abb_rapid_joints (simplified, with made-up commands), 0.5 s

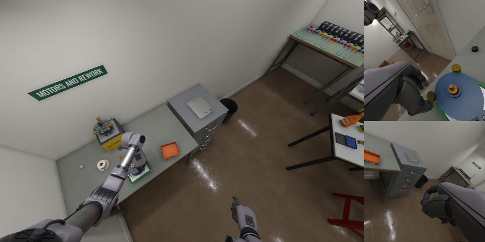R joints -44 -8 134 -2 -53 -7, 231 -250 246, 0 0 -100, 100 0 0, 0, tips 32 78 94, 26 110 121, 5 41 64, -11 37 59, -27 36 54. L joints 5 15 77 38 -112 -140, 307 338 128, 0 0 -100, 77 64 0, 33, tips 15 -22 124, 23 -71 125, 5 -71 125, -11 -40 66, -27 -38 59. Torso joints 702. Base. Camera 223 21 1019, 47 15 -87, 31 -95 0
T_ROB_R: MoveAbsJ [-44.0,-7.6,133.8,-1.5,-52.9,-6.7], v10, fine, tool0;
T_ROB_R: g_MoveTo 0.0;
T_ROB_R: Set_thumb [32.5,78.2,94.3];
T_ROB_R: Set_index [26.5,110.1,121.2];
T_ROB_R: Set_middle [5.0,40.7,63.7];
T_ROB_R: Set_ring [-11.2,37.4,58.7];
T_ROB_R: Set_little [-26.9,36.3,54.3];
T_ROB_L: MoveAbsJ [5.3,14.8,76.9,37.6,-111.9,-140.3], v10, fine, tool0;
T_ROB_L: g_MoveTo 33.4;
T_ROB_L: Set_thumb [14.6,-22.5,124.5];
T_ROB_L: Set_index [22.6,-71.0,125.2];
T_ROB_L: Set_middle [5.0,-70.7,125.1];
T_ROB_L: Set_ring [-11.3,-40.1,65.8];
T_ROB_L: Set_little [-27.1,-37.7,59.4];
Set_torso [702.1];
Set_base [0.0,0.0,0.0];

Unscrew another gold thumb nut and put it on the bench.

T_ROB_R: Set_thumb [32.4,78.1,94.3];
T_ROB_R: Set_index [26.5,110.0,120.8];
T_ROB_R: Set_middle [5.0,40.1,64.1];
T_ROB_R: Set_ring [-11.1,37.9,58.4];
T_ROB_R: Set_little [-26.6,36.3,54.2];
T_ROB_L: MoveAbsJ [7.1,13.7,70.3,35.4,-108.0,-143.5], v60, fine, tool0;
T_ROB_L: g_MoveTo 30.4;
T_ROB_L: Set_thumb [14.6,-23.8,124.5];
T_ROB_L: Set_index [22.6,-69.0,125.2];
T_ROB_L: Set_middle [5.0,-69.3,125.1];
T_ROB_L: Set_ring [-11.4,-40.1,66.2];
T_ROB_L: Set_little [-27.1,-37.7,59.7];
